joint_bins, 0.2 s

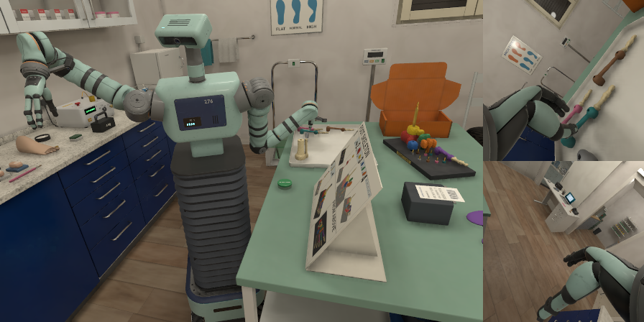R joints 48 129 -20 111 141 -77 42, 391 -402 396, 0 0 -100, 100 0 0, 81, tips 13 -10 103, 18 89 104, 3 90 105. L joints -17 -4 100 126 13 -117 84, -234 549 57, -37 4 -93, 85 -38 -35, 24, tips 13 -21 104, 18 -58 105, 4 -58 105. Torso joints 247. Base. Camera 1216 57 600, -90 7 -44, 11 99 -8

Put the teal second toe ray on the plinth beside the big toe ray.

128 128 128 128 127 129 128 255 128 128 128 128 128 128 128 128 128 134 125 132 119 115 146 121 75 128 128 128 128 128 128 128 128 128 129 128 128 128
